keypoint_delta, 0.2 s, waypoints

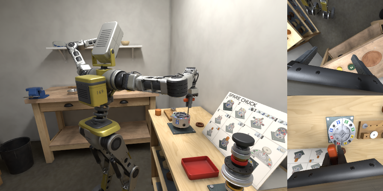R 276 333 884, 1 100 1, -30 -1 95, 15. L -319 98 1386, 0 100 0, -78 0 62, 110. Base. Camera 509, -1 28 96, 100 3 0

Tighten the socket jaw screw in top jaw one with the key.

R501497500502500520494500480 L500500500 B500500500
